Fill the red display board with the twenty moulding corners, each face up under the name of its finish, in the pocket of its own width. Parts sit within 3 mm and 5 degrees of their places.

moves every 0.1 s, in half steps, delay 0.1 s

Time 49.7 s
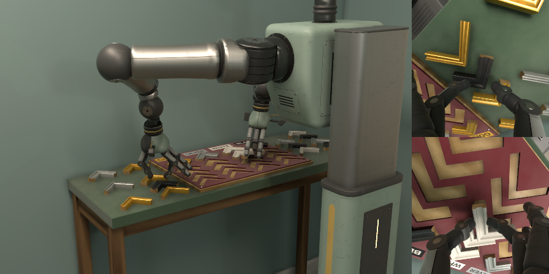C515 R546641712491599497475494403016t500484644i523577645m500517646r477580644e616538739 L460642648505599512401503511034t500527645i523397629m500475646r477398629e445540575

R501504497 L501504496
hold
hold
hold
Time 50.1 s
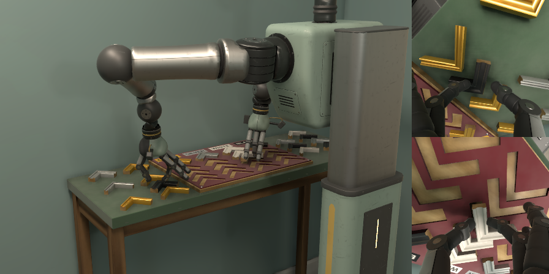C515 R546642711490599496474494404016t500484644i523577645m500517646r477580645e615539739 L459644648505599512401503511034t500527645i523397629m500475646r477398629e446541573

hold
L503496501
R504500501 L505496502
hold
hold
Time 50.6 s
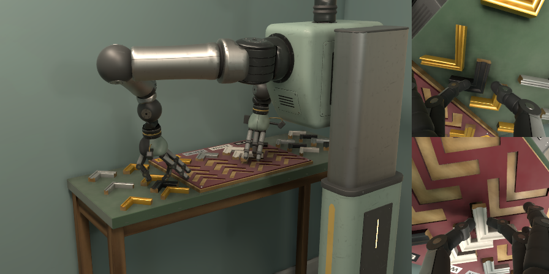C515 R546642711490599496474494404016t500484644i523577645m500517646r477580645e615539739 L459644648504599512401503511034t500527645i523397629m500475646r477398629e445541573

hold
R503502503497496499500 L502502499
R503508508496494499500 L502504499500502500500
R503510508 L502508499
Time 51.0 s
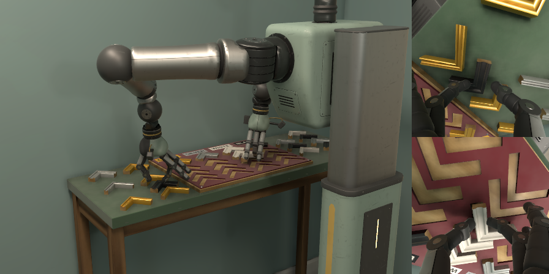C515 R546643712491599495476493403016t500484644i523577645m500517646r477580645e615539739 L459644648505599512401503511034t500527645i523397629m500475646r477398629e445541574

R503508503498500501500 L502512499
R503504501 L502514499
R501502502503500501500 L501514497
R502504499505500502500 L501512497
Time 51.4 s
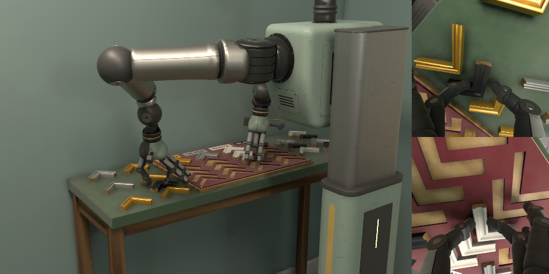C515 R546644713491599493477491403016t500484644i523577645m500517646r477580645e616541739 L459647648505599512401503512034t500527645i523397629m500475646r477398629e445542574

R503504497508500506500 L502508499
L504504501
R504502499
hold
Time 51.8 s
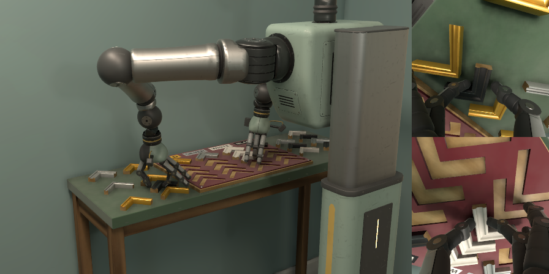C515 R546645713488599498477495403016t500484644i523577645m500517646r477580645e616541739 L459649648505599512401503512034t500527645i523397629m500475646r477398629e445543575

hold
Rt500510496m500483493 L502496499t500496500m500503500
R502500499t500501500m500499500 L502496499503500501500t500495500m500505500
Rt500499500m500501500 Lt500495500
L502498499t500495500m500505500
Rt500498500m500499499 Lt500495500m500505500
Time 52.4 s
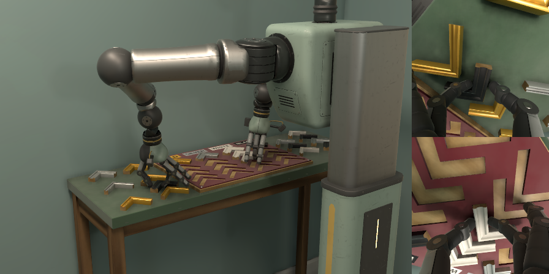C515 R546645712488599498477495403019t500483644i523577645m500520647r477580645e616541739 L459649648504599513401503512026t500523645i523397629m500479646r477398629e445543574

Rt500498500m500500499 Lt500499500m500501500
Rt500494500m500503499 Lt500492497i500503502m500513495r500502502
Rm500503500 Lt500485493i500506505m500524489r500506505
R504496499t500494500 Lt500479491i500506505m500531485
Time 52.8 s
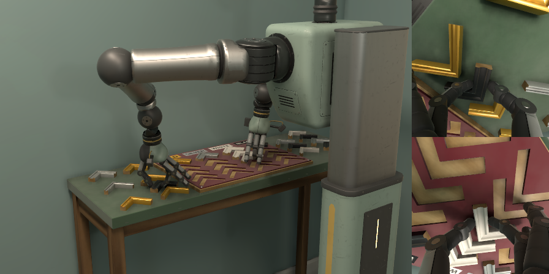C515 R546645712488599498477495403022t500482644i523577645m500521646r477580645e616541739 L459649648504599513401503512022t500521645i523398630m500481647r477398630e445543574

R504492501t500495501m500500501 L502494499i500506505r500506505
R510476511i500506497r500505497 L502478499i500506505r500506505
R517464524t500499501i500514493r500513492 L504462501i500507505r500507505
R529470539i500514492r500516490 L514456510i500507504
